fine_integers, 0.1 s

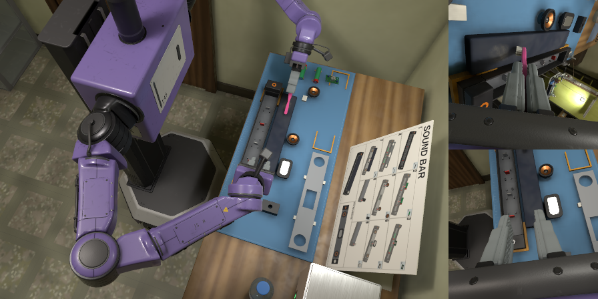R 427 -130 195, 0 72 -69, 100 0 0, 30. L 445 212 96, 0 -75 -66, 0 -66 75, 6. Base. Camera 486 -544 1160, -16 40 -90, 95 31 -2
42692,-12960,19499,-17472,-17463,-7468,3006,44473,21231,9604,22865,-52,26,624,0,0,0

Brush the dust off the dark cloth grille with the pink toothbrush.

42664,-12928,19522,-17472,-17467,-7470,3006,44401,24322,8841,22842,-47,37,2,-6,5,-2
